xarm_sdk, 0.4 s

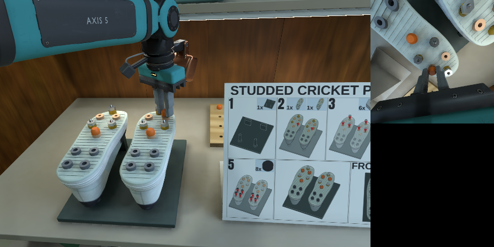R 455 -314 166, 0 0 -100, 77 64 0, 20. Base. Camera -83 -265 478, 82 -15 -55, -21 -98 -5
arm.set_servo_cartesian([455.0, -314.4, 166.4, 179.8, 0.2, 129.9])
arm.set_gripper_position(152)
base.move(0.0, 0.0, 0.0)

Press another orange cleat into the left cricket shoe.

arm.set_servo_cartesian([455.5, -314.0, 156.8, 179.8, 0.2, 129.9])
arm.set_gripper_position(70)
base.move(0.2, 0.0, 0.0)
